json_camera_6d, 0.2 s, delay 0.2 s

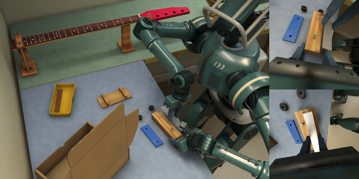R 168 117 1344, -14 75 64, 84 -26 48, 24. L 187 204 1328, -37 0 93, 84 -43 33, 57. Base. Camera 1116, -1 -70 -72
{"right": {"position": [0.168, 0.117, 1.344], "rotation": [-0.533, -0.602, 0.594, 0.835, -0.261, 0.484], "gripper": 0.024}, "left": {"position": [0.187, 0.204, 1.328], "rotation": [-0.404, -0.901, -0.159, 0.837, -0.434, 0.333], "gripper": 0.057}, "base": [0.000, 0.000, 0.000]}

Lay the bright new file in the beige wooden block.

{"right": {"position": [0.167, 0.120, 1.347], "rotation": [-0.533, -0.603, 0.594, 0.835, -0.261, 0.485], "gripper": 0.020}, "left": {"position": [0.187, 0.206, 1.329], "rotation": [-0.399, -0.905, -0.150, 0.838, -0.426, 0.341], "gripper": 0.054}, "base": [0.000, 0.000, 0.000]}
